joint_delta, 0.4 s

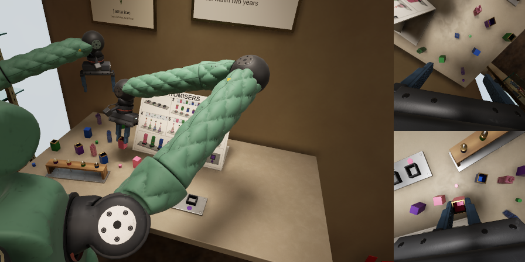R joints -51 134 49 119 123 -69 85, 629 -204 967, -21 13 -97, 52 86 0, 25. L joints 97 12 -79 76 -86 104 -115, 850 -103 1095, 0 0 -100, 0 100 0, 110. Torso joints 565. Base. Camera -342 -317 1638, 82 -17 -54, -16 -99 6

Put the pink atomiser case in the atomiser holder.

R550423476619465483518489 L499500500500500500499500 B500500500
